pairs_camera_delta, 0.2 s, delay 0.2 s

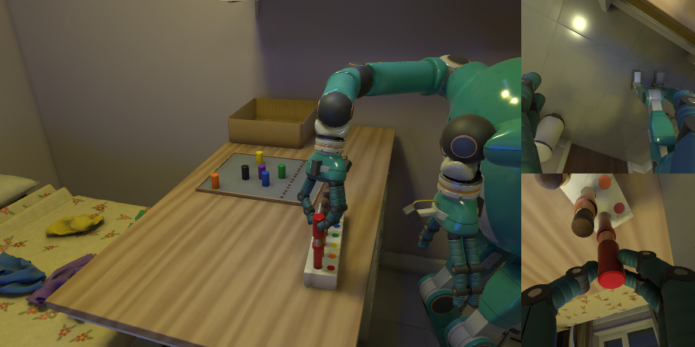R 122 99 856, -12 97 20, 72 22 -66, 15, tips 0 -16 144, 12 17 146, -12 16 146. L 310 161 683, 4 90 44, -8 -43 90, 126, tips 0 75 145, 12 -74 147, -12 -74 147. Camera 1411, -4 -90 -44

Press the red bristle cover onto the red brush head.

R: position x=+1 y=+26 z=+14 rotation rx=+0.4 ry=+0.0 rz=+0.2 grip=-15 thumb thumb_x=+0 thumb_y=+32 thumb_z=-19 index index_x=+0 index_y=-28 index_z=-14 middle middle_x=+0 middle_y=-28 middle_z=-14 | L: position x=+0 y=-1 z=+1
